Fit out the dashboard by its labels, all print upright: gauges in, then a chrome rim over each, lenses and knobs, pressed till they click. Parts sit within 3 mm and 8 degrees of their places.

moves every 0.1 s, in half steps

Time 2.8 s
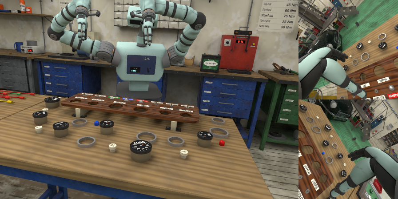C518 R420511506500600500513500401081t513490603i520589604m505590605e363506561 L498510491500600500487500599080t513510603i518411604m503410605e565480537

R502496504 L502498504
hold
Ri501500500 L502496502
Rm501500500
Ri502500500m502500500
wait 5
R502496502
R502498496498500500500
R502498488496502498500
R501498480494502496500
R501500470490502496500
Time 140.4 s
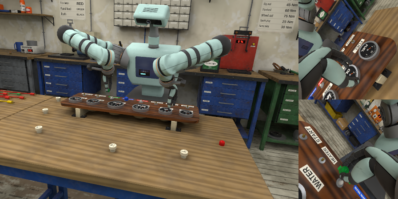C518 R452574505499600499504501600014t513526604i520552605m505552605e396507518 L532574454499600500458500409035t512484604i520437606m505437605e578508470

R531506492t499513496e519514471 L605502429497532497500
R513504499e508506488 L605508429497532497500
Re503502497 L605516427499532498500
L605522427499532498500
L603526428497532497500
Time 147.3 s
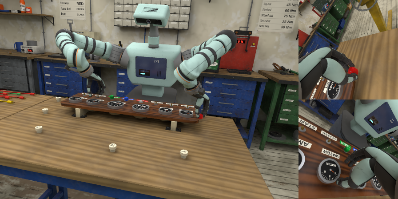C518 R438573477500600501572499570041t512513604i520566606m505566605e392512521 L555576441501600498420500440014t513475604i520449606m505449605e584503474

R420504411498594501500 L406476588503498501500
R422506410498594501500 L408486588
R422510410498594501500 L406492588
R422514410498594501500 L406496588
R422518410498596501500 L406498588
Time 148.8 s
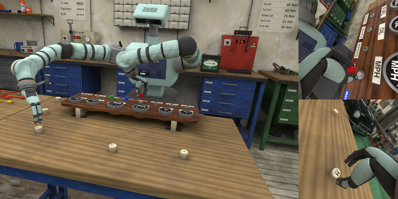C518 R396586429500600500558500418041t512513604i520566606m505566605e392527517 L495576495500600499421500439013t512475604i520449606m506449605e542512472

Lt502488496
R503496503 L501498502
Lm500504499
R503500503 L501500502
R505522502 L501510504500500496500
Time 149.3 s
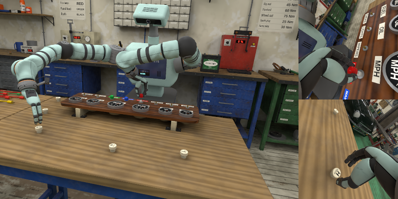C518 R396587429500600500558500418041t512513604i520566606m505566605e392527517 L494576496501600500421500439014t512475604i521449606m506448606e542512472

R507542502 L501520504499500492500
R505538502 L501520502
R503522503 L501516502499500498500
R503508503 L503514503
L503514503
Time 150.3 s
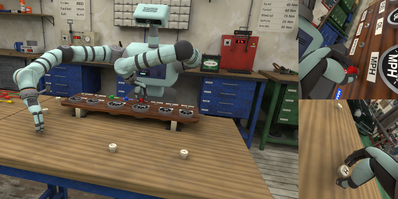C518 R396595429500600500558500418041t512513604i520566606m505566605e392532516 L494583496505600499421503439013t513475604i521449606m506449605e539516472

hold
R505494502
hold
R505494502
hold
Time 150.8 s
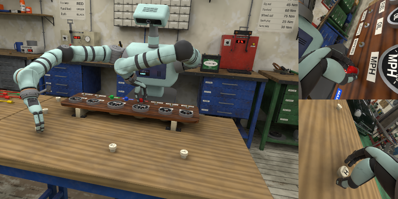C518 R397594428500600500558500418041t512513604i520566606m505566605e392531516 L494583496505600499421503439013t513475604i521449606m505449605e539516472

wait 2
R501496502t500506500i500494500m500494500 Lt501491498i498506498m500502499
R499496503t500512500i500489500m500489500 L501498502t500501500i500501500m500501500
Rt500513500i500488500m500488500 Li500499500m500499500
R503498503t500503500i500499500m500499500 Lt500501500i500498500m500498500
Rt501507498i500496499m500497499 Lt500502500i500498500m500497500
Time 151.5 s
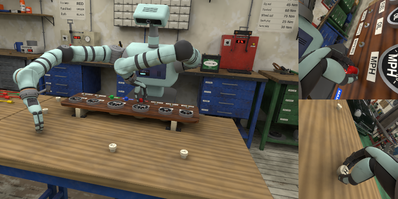C518 R396594428500600500558500418022t512522605i520557606m505556606e392531516 L494583496505600499421503439016t513477605i521447606m505448605e538516472

R503496503t502514496i499494498m500495498 Lt500503500i500497500m500497500
R503492501t502518495i499490498m500491497 L503494503t500508500i500490499m500492500
R503490501t501515495i499491497 L503490503t500505500i499492499
R503484503t501515495i499490497m499492497 L503472501i499495499m500494500
R501478504 L497458497
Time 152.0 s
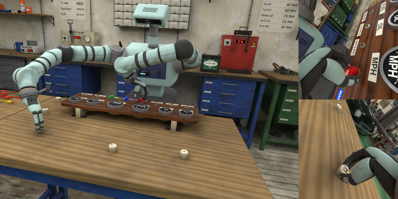C518 R396593428500600500558500418019t513525604i520556605m505556605e392531516 L494580496504600499421503439031t513483605i520438605m505440605e539514472

R501472504 L487470488500500504500
R503470503 L477488481501500508500
R503478503 L484496487503500507500
hold
L503498501
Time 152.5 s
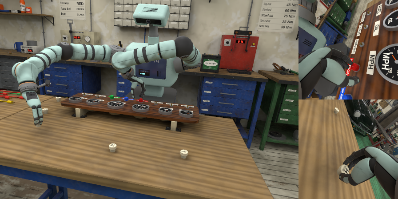C518 R396588428500600500558500418019t512525604i520556605m505555605e392528517 L490576492500600501421500439031t513483605i520439605m505439605e538512473

L503498501498500501500
L503500501
L503512501
L503522501
L503522501
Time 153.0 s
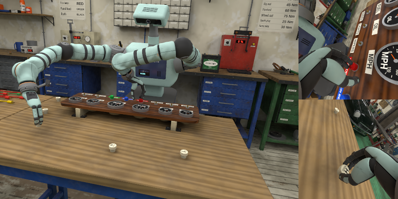C518 R396588429500600500558500418019t512525604i520556605m505555605e392528517 L490578492500600500421500439031t513483605i520439605m505439605e538513473

L502524499498500501500i500500501
L501526497
L499522496m500498501
L499506496i500497503
L500488500
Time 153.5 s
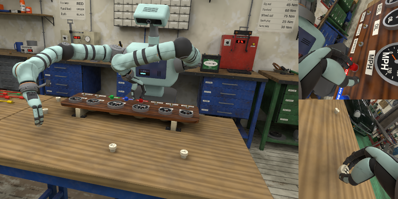C518 R396588429500600500558500418019t512525604i520556605m505555605e392528516 L490578492502600500421502439031t513483605i520440605m505439605e537513473

L503486501
hold
Li500501499
hold
hold
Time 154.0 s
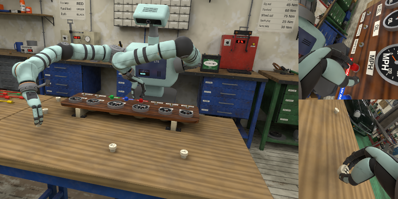C518 R396588429500600500558500418019t512525604i520556605m505555605e392528517 L490577492500600499421500439032t513483605i520439606m505438605e538512473

hold
hold
L504498500
hold
L503498501
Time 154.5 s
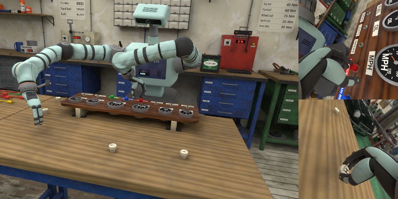C518 R396588428500600500558500418019t512525604i520556605m505555605e392528517 L491577492500600499421500439032t513483605i520439605m505438605e539512473

hold
hold
R510480513501498502500e499484503 L501486491500510500500t500505500i500495500m500495500
R518464529501492502500e489470517 L499476475500524500500
R532458560500482500500e474462544 L492480447500546500500t500504500m500496500
R546460591502474499500 L485488418500570500500
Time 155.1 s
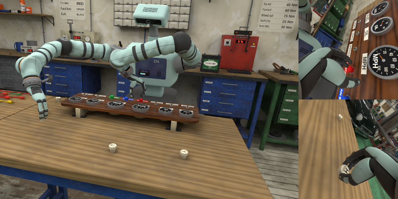C518 R400583435499600500563500422019t512525604i520556605m505555605e388521523 L489574485500600500410500456040t513487605i520434605m505434605e535507476

R554462610502468499500 L482494400498586501500
R561462618502464499500 L482498387498596501500
R564464621502464499500 L481502381497600499500
R565468623502464499500 L481504381496600500500
R564472621504462499500 L480508383496600501500
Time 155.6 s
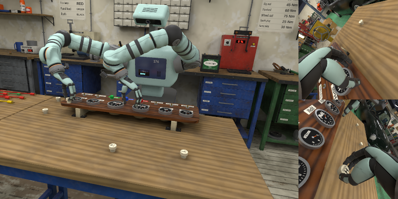C518 R416574467499600499584501446019t512525604i520556605m505555605e380513547 L484575454500600500409500541041t513487605i520434605m505434605e527501483

R564478621504462499500 L480510383498600501500
R564488621503462497500 L480514383498598501500
R562496620501462497500 L480516383499598503500
R556502611502466499500 L480516383499600503500
R550502594504472499500 L481518385497598503500
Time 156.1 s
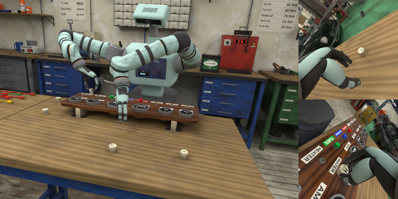C518 R432572499499600499597501477018t512525604i520557605m504554604e378511565 L477579422501600501479499598041t513487605i520434605m505434605e537509474

R533504562504480499500 L483520395497590503500
R519504531502490499500 L485520411499576503500
R508502514502496499500 L493522438497550503500
L498522468498526505500
hold
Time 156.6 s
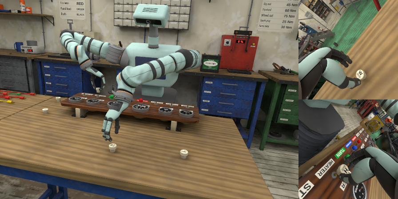C518 R436573507500600501599500487018t512525604i520557605m504554604e378512569 L474585401501600500537499593041t513487605i520434605m505434605e539526470

L503502501
L503498503
Rt501515495i498489497m501495498
hold
hold
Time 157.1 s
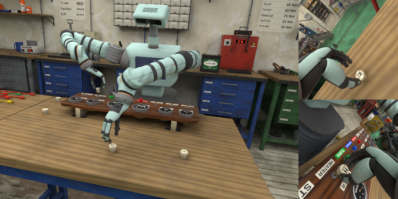C518 R436573508500600501599500487018t512524604i520556605m505554604e378511569 L474586401500600500537500593041t513487605i520434605m505434605e539527470

R503498501 L502496506
hold
R503498501
hold
hold
R497504499503504497500 L506524504
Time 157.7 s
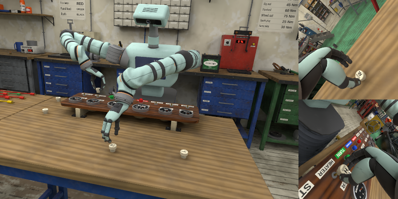C518 R436574507500600501599500486018t511524604i520556605m505554604e378512569 L474586401500600500537500593041t513487605i520434605m505434605e539526470

R495512498506508493500 L508546505500498500500
R497514499 L508540503
R503512501501502497500 L506522504500498500500
R503514501t503516495 L504506505
R503514501
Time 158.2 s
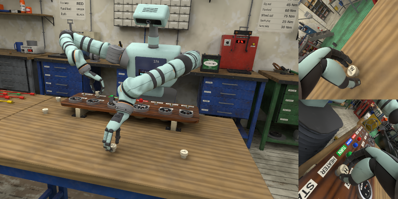C518 R436578507504600504598497483018t512524604i520556605m505554604e378512568 L474595402500600500536500593041t513487605i520434605m505434605e539531470

R501508504 L503498503
hold
R503498501
hold
Rt502512497i498492498m500496499 Lt500496500i500503500m500503500
R503496501t501504499i499497499m500499499 L503494503t500490500i500508500m500508500
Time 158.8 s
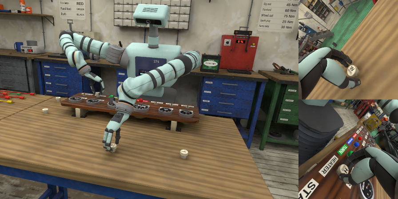C518 R436579507504600504598497483019t512524604i520556605m505554604e378513567 L475595402500600500536500593040t513487605i520434605m505434605e539531470

Rt500499500i500501500m500501500 Lt500487500i500512500m500512500
Rt500499500i500501500 L503496503t500494500i500507500m500507500
Rt500498500i500502500m500502500 L503498503t500495499m500503499
Rt500498500i500502500m500503500 Lt501489497i499504499m500504498
R501496502t500494500i500506500m500507500 L503496503t502482494i499507497m500507497
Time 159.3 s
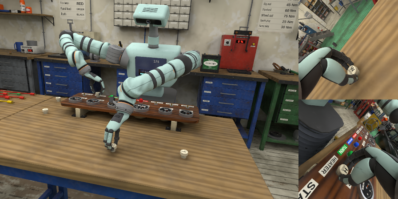C518 R436579507504600504598497483024t512522604i520559605m505557604e378513567 L475595402500600500536500593021t513477604i520443605m505443605e539531470

R501494502t500494500i500505500 L503494503i499508498
R503490501i500503500m500505501 L503492503t501484495i499509497m500508497
R501482502 L503486503t501485496
R497474503498500501500 L503478503
R484480508495500504500t501499500 L504470505
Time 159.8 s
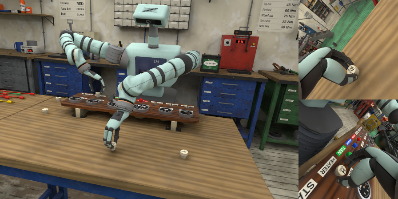C518 R435576507504600503598497483035t512516604i520563605m505563605e378512569 L475592401500600500536500593019t513475604i520444605m506444605e539530470

R472492511492500507500 L502468506
R480496508496500506500 L502478506
hold
hold
hold
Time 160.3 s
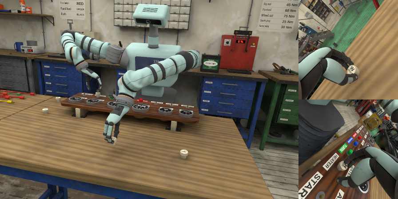C518 R430575508500600500598500483035t513515604i520563605m505563605e378512573 L475588402500600500536500593019t513475604i520444605m506444605e540527469

R503510501
R501522502
R498522501
R498524501 L503498501499500498500
R496524500m500501501 L500500500
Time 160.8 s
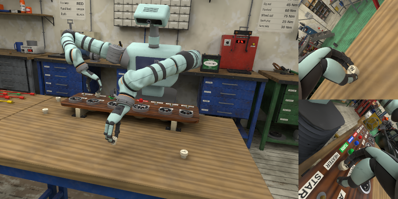C518 R431577508501600500598499483034t513515604i520562604m505562604e378512572 L475588402500600500536500593019t513475604i520444605m506444605e540527470

R496520500i500502501
R497502503m500503502
R500484504i500502502
R503482503
hold
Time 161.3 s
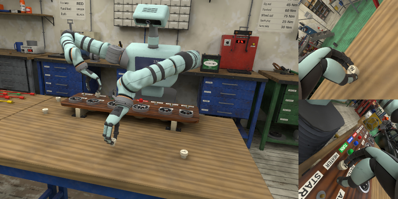C518 R430576508501600500598499483037t513515604i520565606m505565606e378512573 L474589401501600500536500593019t513475604i520444605m506444605e539528470

Ri500499499m500499499
Ri500499499
R499494503499498503500t500497500i500502499m500501499 L504494505
R491484504m500502500 L507484512501496502500
R476476509500496500500 L513470527501488502500t502484495m499507498
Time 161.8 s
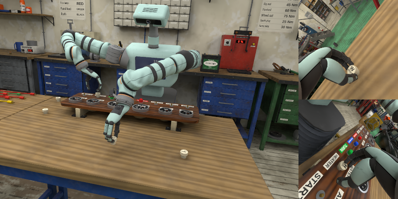C518 R429574508499600500599501483039t513514604i520565605m505565605e379512574 L475587403500600500535500594019t513475604i520444605m506444605e541525469

R443482520500488500500 L527464558500472500500
R412492528500482500500 L542464587500458500500
R390502532500480500500e504508526 L550466607500448500500e533420513
R376512535501476502500 L556466616502442499500
R374520534501476502500 L557470617502442499500
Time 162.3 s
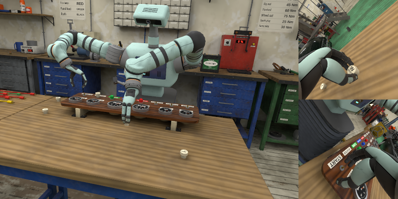C518 R404574516500600499600500500041t513513604i520566605m505566605e380512583 L485578426499600499496501600019t513475604i520444605m505444605e550504472

R376524534503476501500 L557470617502442499500
R386528534501478504500 L557472619504440499500
R404532529501482504500 L555474620504440499500
R435534521501488504500 L555482620503440497500
R468534511501492504500 L555490620503440497500
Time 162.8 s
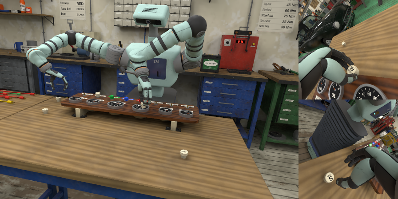C518 R377582523501600500598499517041t513513604i520566605m505566605e379513579 L500572458499600499444500583019t513475604i520444605m505444605e551489479

R489520504 L555496620504440499500
R499504503 L554502616504440499500
L550504607504446499500
L542504591504456499500
L528504560503472497500
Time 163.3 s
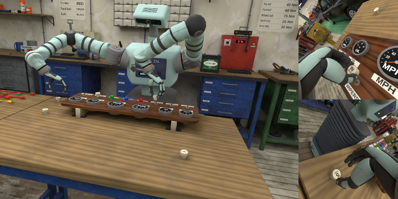C518 R375585524499600500598501519041t513513604i520566605m505566605e379513578 L513572487499600499411499545019t513475604i520444605m505444605e551490479

L514506531504484499500
L507504512502492499500
hold
R503496501
L501496504
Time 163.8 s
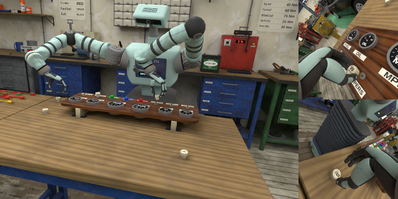C518 R375585524499600500598501519041t513513604i520566605m505566605e379513578 L515573491500600500408500538019t513475604i520444605m505444605e550491478

R503500501 L501498504
R504524500 L497506503502500499500
R504546500499502498500 L495514504
R503540501 L497516503503498501500
R503522501 L501514502
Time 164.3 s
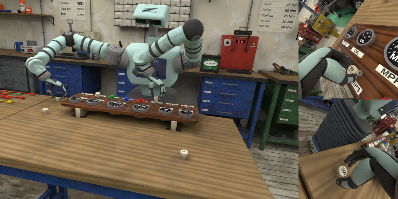C518 R375594523500600500598500518041t513513604i520566605m505566605e378514574 L514577492500600502407499537019t513475604i520444605m505444605e548494477

L503516501
R503498503 L503516503
L503508503
hold
hold
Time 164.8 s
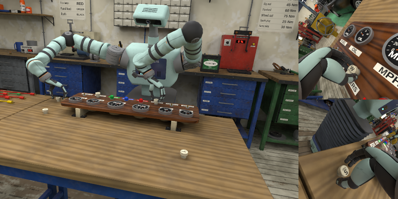C518 R375595523500600500598500518041t513513604i520566605m505566605e378515574 L514579492500600502407499537019t513475604i521444605m505444605e547496476

R503494501t500503500i500497500m500497500 Lt501488496i498507498m500505498
Rt500509500i500492500m500492500 L503498501t500496499i499502500m500502500
R503496501t500512500i500488500m500488500 Lt500501500i500499500m500499500
R503498501t500511500i500489500m500489500 Lt500501500
Rt500503500i500499500m500498499 Lt500502500i501498500m500498500
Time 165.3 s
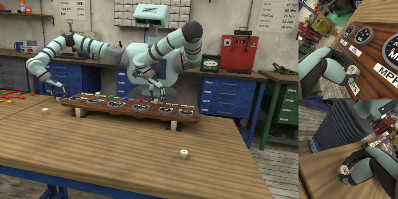C518 R375594523500600500598500518021t513522604i520556605m505555606e378515574 L514579492500600502407499537022t513477604i520442605m505443605e547496476

R501496502t501508498i499498499m500498498 Lt500502500i500498500m500497500
R501494502t501515495i499495498m500495497 L501496502t500507500i500494500m500494500
R503492501t501515495i499493498m500493497 L501492502t500507500
R503486501t501514496i499491498m500492498 L501480502i500497500
R503478501 L498472505m501498500
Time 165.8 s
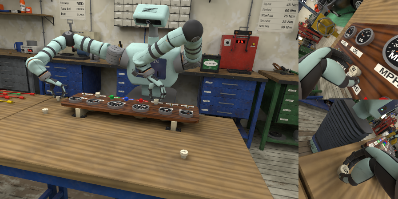C518 R375593523500600500598500518019t513525604i520557605m505556605e378514574 L514577492500600502407499537035t513484604i521436605m505437605e548495477

R503470503 L483480511497500499500
R503468501t501514496 L472492515i499500500
R503480501 L479498512
L493498505498502501500
R503496501 L503498501
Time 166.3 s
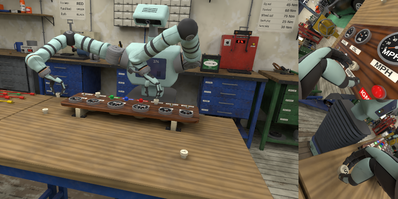C518 R375588523500600500598500518019t513524604i520556605m505555605e378513576 L509575494500600500407501538036t513485604i520437605m506436605e543494479

hold
hold
hold
L502510499
L504522499
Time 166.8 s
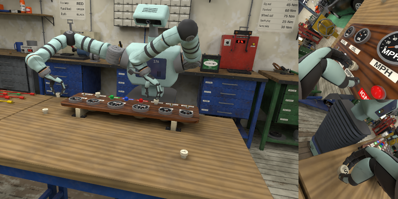C518 R375588523500600500598500518019t513524604i520556605m505555605e378513576 L509577494500600500407501538035t513485604i520437605m506437605e543494479

L504522499
L502524499501500502500
L502524499
L502520499503500503500i500499502m500499502
L501502502i500498502m499498503e507512491
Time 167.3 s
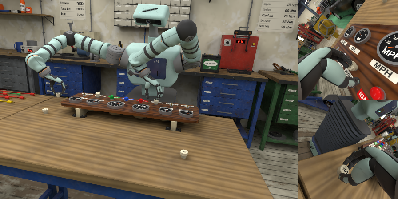C518 R375588524500600500598500518019t513524604i520556605m505555605e378513576 L509577494502600499407502538035t513485604i520438604m506437604e542495479

L501486504
L503484503i501498501
hold
Li500501500m501501499
hold
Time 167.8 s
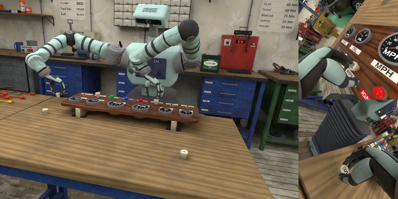C518 R375588524500600500598500518019t513524604i520556605m505555605e378513576 L509576494500600500407500538036t513485604i520436606m505436606e543495478

hold
hold
L502498499
L502498499
hold
R503496501
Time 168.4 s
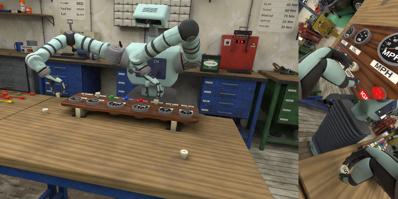C518 R375588523500600500598500518019t513524604i520556605m505555605e378513576 L509576493500600500407500538036t513485604i520436606m506437605e544494478

hold
hold
R513476499 L505488490t500503500i500497500m500497500
R530454495 L511480472500502500500
R563450484499502503500 L521482443500506500500
R596452476501504502500 L528490412500508500500
